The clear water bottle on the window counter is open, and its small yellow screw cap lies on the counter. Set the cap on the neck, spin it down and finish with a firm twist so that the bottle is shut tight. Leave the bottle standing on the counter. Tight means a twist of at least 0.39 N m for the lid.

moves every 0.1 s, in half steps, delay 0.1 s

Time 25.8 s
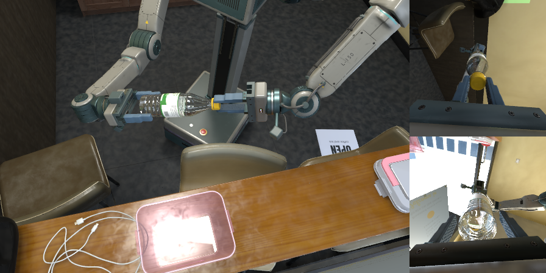C561 R474661365596473489517524596078e453692454 L513650360404526510474403503031e615574401

R502496504500500500494
hold
R500496504500500500494
hold
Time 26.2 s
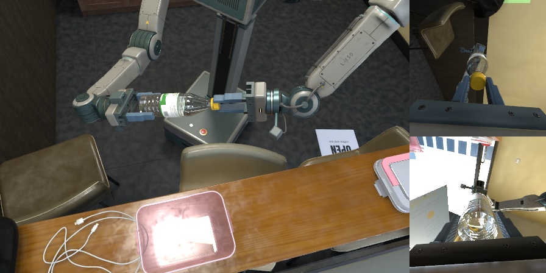C561 R474661364596473489517523596066e454692454 L513650360404526511474403503031e615574401

R500496504500500500494
hold
R498496506498500500494
hold
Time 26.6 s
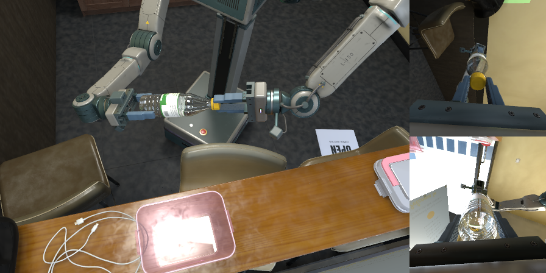C561 R475661364596473489517523596061e454692454 L513650360404526510474403503031e615574401

R500496506504498500494
R500498504526492497500
R500498504552484494494
R500498504570480491500
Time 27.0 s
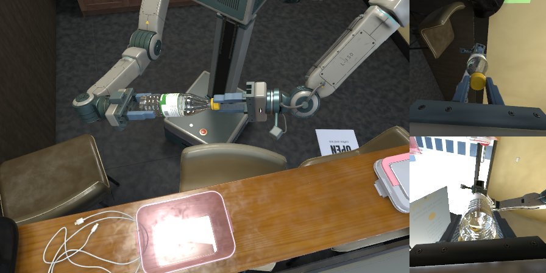C561 R474661364596473489515513598058e454692454 L513650360404526510474404502031e615574401

R500496504574478493504
R500496506568480493500 L500492504496502506500
R500496506558482493500 L500494504494502504500
R500496506540488496500
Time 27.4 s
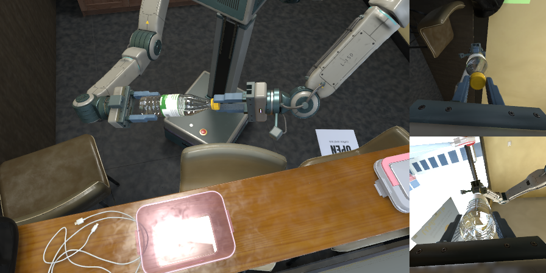C561 R474661364596472489504477597057e454692454 L513650360404525511475403501031e615574401

hold
L500494504
hold
hold
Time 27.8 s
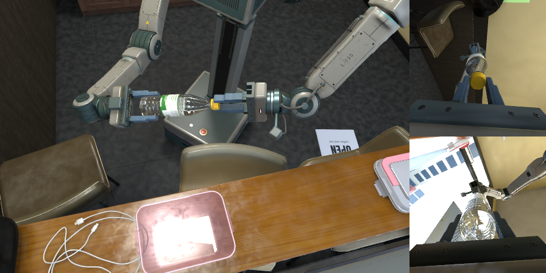C561 R474661364596473489502469595057e454692454 L513650360404525511475403502031e615574401

hold
R500496504520494497500
R500496504536490496500
R500496504546486494500
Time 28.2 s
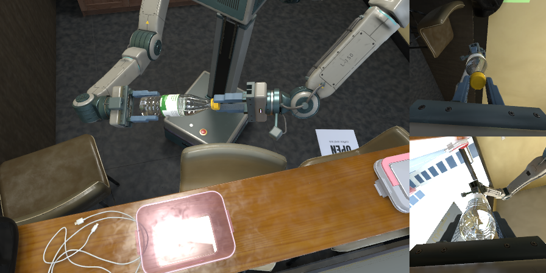C561 R475661364596473489501465594057e454692454 L513650360404525511475403502031e615574401

R498496504542488494500
R500496504530490497500
R500496506
hold
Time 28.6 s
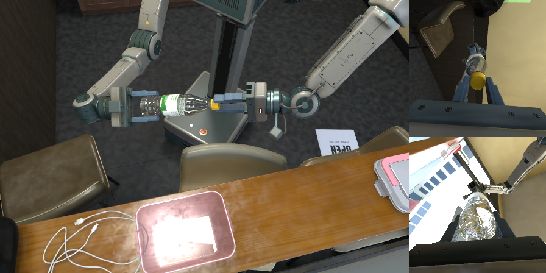C561 R474661364595472489494448585057e454692454 L513650360404526511474403502031e615574401

R500496506506498500504
hold
hold
hold
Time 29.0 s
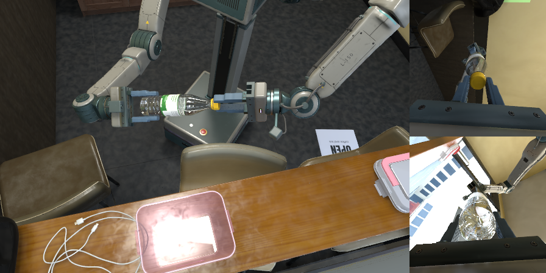C561 R474661364596472489494447584057e454692454 L513650360404526511474403502031e615574401

hold
hold
R500496504504498500527
hold
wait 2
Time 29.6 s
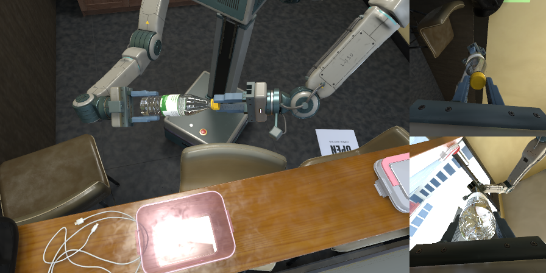C561 R474661364596472490494447584057e454692454 L513650360404525511475403502031e615574401

hold
hold
R484500507502500500516
R458508510
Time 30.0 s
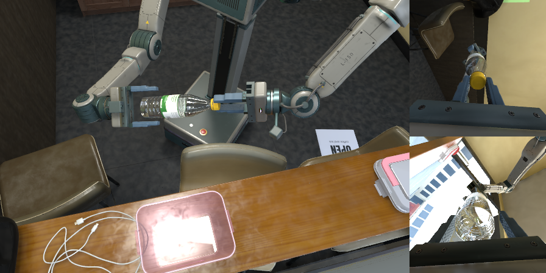C561 R475661364596473490493445583084e454692454 L513650360404526511474403504031e615574401

R430516511 L504494508500504502500
R413522514 L509492512500510496500
R415520514 L517492515497520488500
R433514513 L531494517493528480500
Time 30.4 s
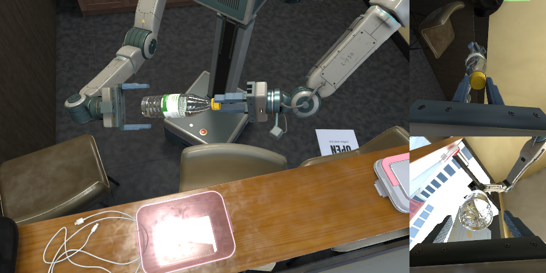C561 R466664365596473489493445583100e448690455 L514650361405527512473404504031e615574401

R458508510 L547498512491532470500
R478502507 L562504503488532460500
L576510489484530455500
L587512472482526449500
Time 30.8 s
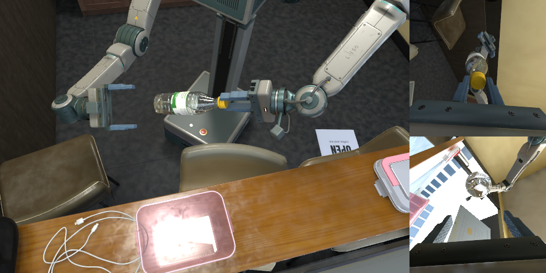C561 R457666366596473489493445583100e442688455 L519651362413543526460410514031e615572403

L594512456480522447500
L599508441478516445500
L607504427476512445500
L612498417474510445500
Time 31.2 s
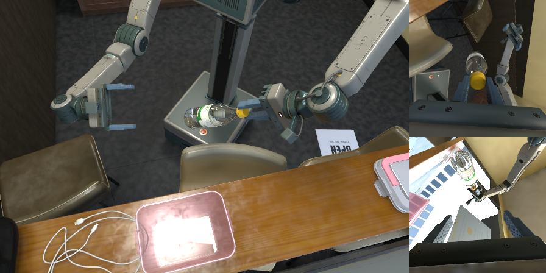C561 R457666366596473489493445583100e442687455 L534653356434569530438427530031e614569405

L618492407472508445500
L621484396470506447500
L623478390470504447500
L623472386472502449500
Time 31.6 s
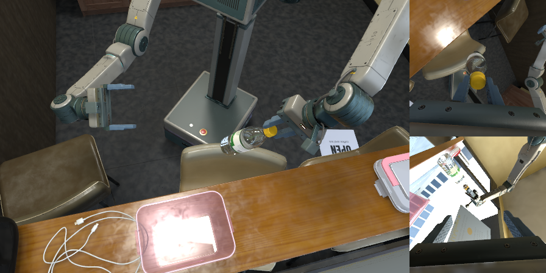C561 R457666366596473489493445583100e442687455 L551654342459589521422454542031e612568405

L619472385474500451500
L615474381478494455500
L599492387480492463500
L578518400485488471500
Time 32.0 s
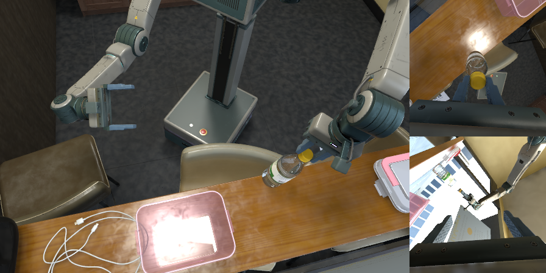C561 R457666366596473489493445583100e442687455 L570650323485599507413483547031e608569402

L551538428489490480500
L528546455
L511542479
R500496508 L504532496
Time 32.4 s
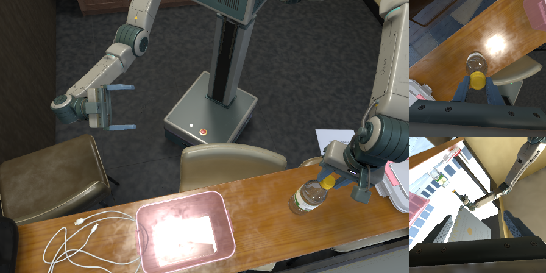C561 R457666366596473489493445583100e442688455 L581656308498600500409498542031e602576394

L500520502
hold
L500500504500500498500
hold
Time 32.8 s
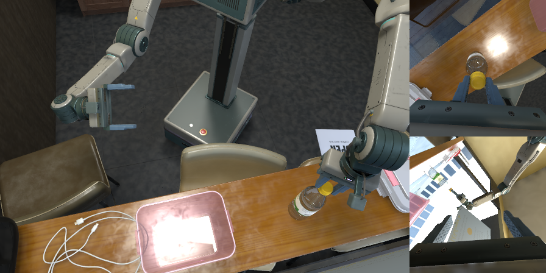C561 R457666366596473489493445583100e442688455 L581660308498600500409498542031e602577393

hold
hold
hold
hold
